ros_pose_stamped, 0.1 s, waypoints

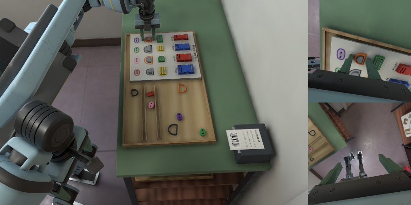R 396 -173 311, 0 0 -100, 0 -100 0, 110. L 328 594 38, 0 0 -100, 94 34 0, 40. Base. Camera 641 -337 907, -17 55 -82, 96 27 -2
right_pose: {position: {x: 0.3960, y: -0.1730, z: 0.3110}, orientation: {x: -1.000, y: 0.000, z: 0.000, w: 0.000}}
right_gripper: {position: 0.1100}
left_pose: {position: {x: 0.3276, y: 0.5942, z: 0.0383}, orientation: {x: 0.575, y: 0.818, z: -0.001, w: 0.001}}
left_gripper: {position: 0.0396}
base: {forward: 0.0000, left: 0.0000, turn_left: 0.000}

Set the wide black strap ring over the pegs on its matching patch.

left_pose: {position: {x: 0.3289, y: 0.5928, z: 0.0493}, orientation: {x: 0.575, y: 0.818, z: -0.001, w: 0.001}}
base: {forward: 0.0001, left: 0.0000, turn_left: 0.000}
